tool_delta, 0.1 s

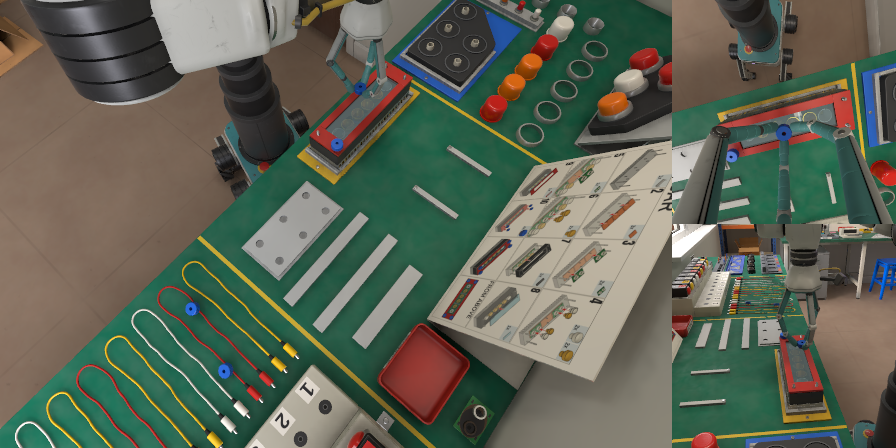R 45 587 521, -1 100 0, 100 1 8, 20, tips 0 -16 199, 14 8 200, -14 8 199. Base. Camera 1483, -1 93 36, 100 1 0

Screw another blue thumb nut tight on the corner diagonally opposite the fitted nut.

R553546500499501468485t500508497i489493496m510494496 B500500500
